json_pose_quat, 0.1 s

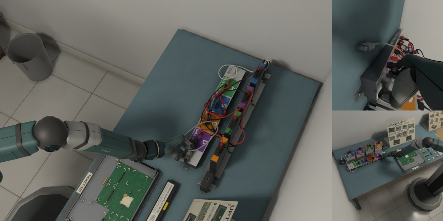R 540 -578 43, 0 -83 -56, 100 -3 5, 4, tips 19 33 106, 18 59 108, 7 45 63. Base. Camera 102 -811 1431, 36 27 -89, 47 -88 -7
{"arm": {"position": [0.540, -0.578, 0.043], "rotation": [0.342, 0.642, 0.607, -0.320], "gripper": 0.004, "thumb": [0.019, 0.033, 0.106], "index": [0.018, 0.059, 0.108], "middle": [0.007, 0.045, 0.063]}, "base": [0.000, 0.000, 0.000]}

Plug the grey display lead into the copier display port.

{"arm": {"position": [0.540, -0.578, 0.045], "rotation": [0.339, 0.641, 0.608, -0.322], "gripper": 0.000, "thumb": [0.022, 0.045, 0.101], "index": [0.020, 0.048, 0.102]}}
